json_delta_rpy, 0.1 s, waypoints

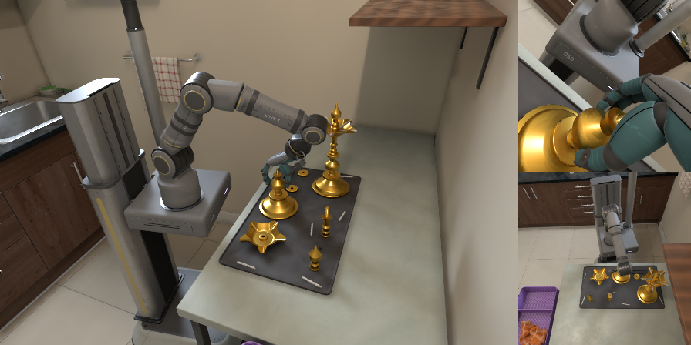R 391 -2 101, 0 0 -100, -97 26 0, 49, tips 13 9 105, 20 70 105, 5 70 105. Base. Camera 543 -799 660, -21 81 -54, 98 21 -6

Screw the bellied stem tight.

{"arm": {"position": {"x": 0.5, "y": 0.5, "z": 0.5}, "rotation": {"roll": 0.3, "pitch": -0.4, "yaw": -0.6}, "grip": 0.57, "thumb": {"thumb_x": 0.0, "thumb_y": 2.0, "thumb_z": 0.0}, "index": {"index_x": 0.0, "index_y": -2.0, "index_z": 0.0}, "middle": {"middle_x": 0.0, "middle_y": -2.0, "middle_z": 0.0}}}
